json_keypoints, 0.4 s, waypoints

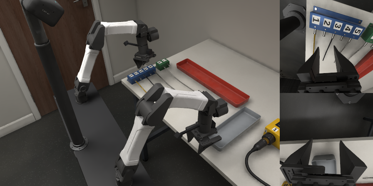R 398 -303 61, -2 0 -100, 2 100 0, 75. L 444 312 123, 1 -13 -99, 89 46 -5, 40. Camera -73 -933 1036, 28 71 -64, 89 -44 -10
{"right": {"points": [400.0, -303.0, 181.0, 396.5, -350.6, 61.1, 398.7, -255.7, 61.0]}, "left": {"points": [442.4, 327.2, 241.8, 470.7, 325.4, 121.5, 417.5, 298.1, 124.2]}}

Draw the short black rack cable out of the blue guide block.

{"left": {"points": [469.6, 344.2, 208.1, 499.4, 324.7, 89.6, 439.8, 318.5, 90.8]}}
